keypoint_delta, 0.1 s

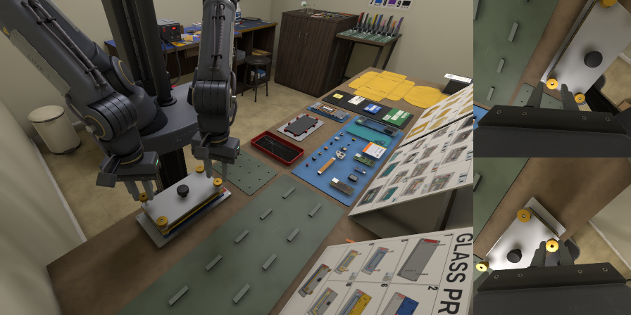R -227 437 361, 0 100 0, -100 0 -7, 23. L -47 433 430, 0 100 0, -95 0 32, 35. Base. Camera 533, 1 65 76, 100 -1 0

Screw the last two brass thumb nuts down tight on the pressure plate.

R499501501491500499510500500 L500505500 B500500500
